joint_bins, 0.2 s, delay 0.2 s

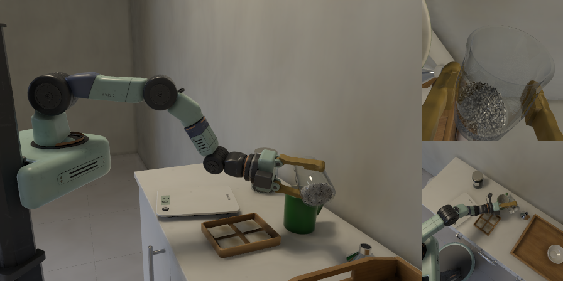R joints 60 82 68 -148 59 -91, 248 -521 152, 6 -99 -9, -24 -11 97, 67. Torso joints 793. Camera -474 -594 439, 88 38 -27, 40 -92 1

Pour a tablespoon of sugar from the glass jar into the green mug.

126 133 121 130 134 110 149 128
